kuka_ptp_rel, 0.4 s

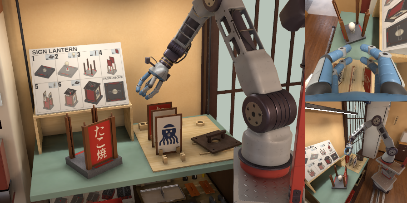R joints 52 33 101 54 56 -32, 734 -348 1078, 57 37 -74, 56 -83 2, 21, tips 18 -19 147, 18 18 147, -18 18 146, -18 -18 146. Torso joints 483. Base. Camera 371 1147 1621, 20 -91 -36, -98 -20 -3

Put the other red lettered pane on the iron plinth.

PTP_REL {A1 8.19, A2 3.64, A3 -1.87, A4 1.88, A5 -0.19, A6 -3.00}
GRIP(20.7)
